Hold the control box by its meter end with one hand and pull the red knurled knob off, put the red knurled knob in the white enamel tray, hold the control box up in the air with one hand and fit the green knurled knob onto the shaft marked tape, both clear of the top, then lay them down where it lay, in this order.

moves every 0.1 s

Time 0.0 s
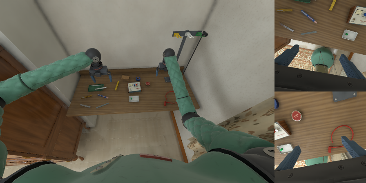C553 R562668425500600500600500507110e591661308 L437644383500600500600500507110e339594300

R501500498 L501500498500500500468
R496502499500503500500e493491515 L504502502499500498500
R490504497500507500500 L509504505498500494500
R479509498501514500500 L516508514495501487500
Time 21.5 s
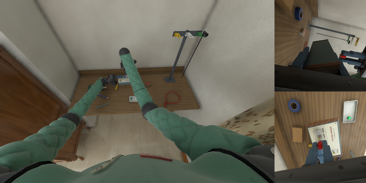C553 R476673435500600499519499402014e525648318 L467692437598500520500400500058e399653301

R509504486501494500500
R514507475500489500500
R518507467500484500500e522511495
R522511461500481500500e528516491
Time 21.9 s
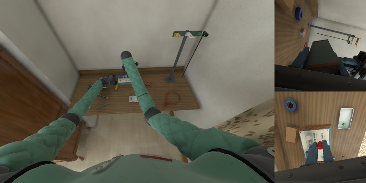C553 R481676425500600500534500406014e532657310 L467693437598500520500400500058e399653301

R523512461499480500500
R520518463499480500500
R518525468499480500500
R516534473500479500500
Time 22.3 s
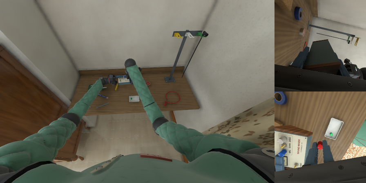C553 R489683410500600500560500420014e545667299 L467692437598500519500400500058e399653302

R513539477500480500500
R512541479500480500500
R512542479500480500500e525503498
R512541479500481500500
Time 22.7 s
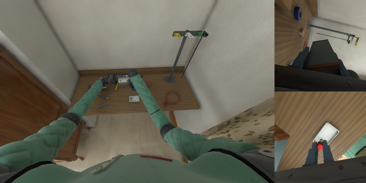C553 R495700401500600500581500442014e558673291 L467692437598500519500400499058e399653302

R511536482500483500500
R508529485500486501500
R506518491500491501500
R502509494500496500500
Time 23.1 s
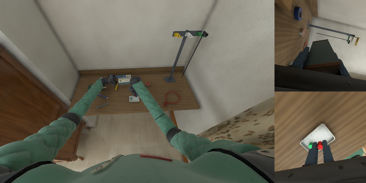C553 R498712396500600500591500459014e566676286 L467692437598500519500400499058e399653302

hold
hold
L500500499
hold
R501503500
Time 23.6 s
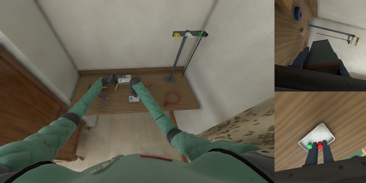C553 R498713395500600500592500460014e566676286 L467692437598500519500400499058e399653302

R501506500
R501510499
R502513498500499501500
R502515499
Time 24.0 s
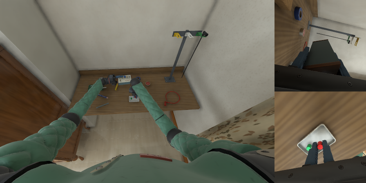C553 R498716395500600500592500461014e566676285 L467692437598500519500400499058e399653302

R501515499
R501513499
R501510499
R501508499
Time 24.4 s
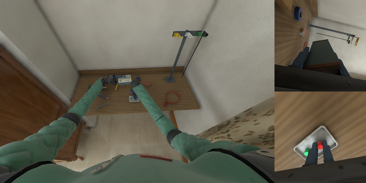C553 R498722395500600500592500461014e566676284 L467692437598500519500400499058e399653302

hold
R501502499
R501501500500500500512
hold
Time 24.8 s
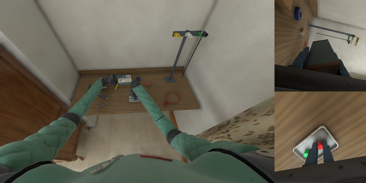C553 R498724395500600500592500461014e566676284 L467692437598500519500400499058e399653302

hold
R501500499
hold
hold
